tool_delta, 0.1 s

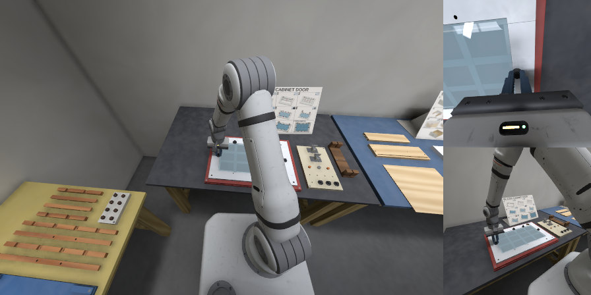R -18 691 514, 0 100 -1, -100 0 9, 12. Base. Camera 738, 0 78 63, 100 0 0

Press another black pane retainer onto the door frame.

R500500498500500500512 B500500500
